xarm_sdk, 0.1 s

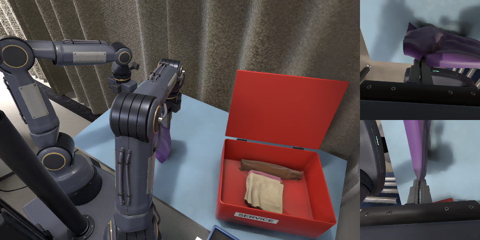R 406 -6 226, -16 -3 -99, 98 14 -16, 2. L 367 198 226, -15 -3 -99, 14 -99 1, 2. Base. Camera -22 -437 868, 53 45 -72, 65 -76 0
right.set_servo_cartesian([405.6, -5.8, 226.1, -170.8, 0.2, 98.1])
right.set_gripper_position(18)
left.set_servo_cartesian([367.1, 198.0, 225.9, 179.6, 9.0, 8.1])
left.set_gripper_position(17)
base.move(0.0, 0.0, 0.0)

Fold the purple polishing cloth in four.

right.set_servo_cartesian([412.2, -4.2, 223.4, -170.3, 0.4, 98.1])
right.set_gripper_position(0)
left.set_servo_cartesian([374.3, 198.5, 223.2, 179.9, 9.7, 8.1])
left.set_gripper_position(0)
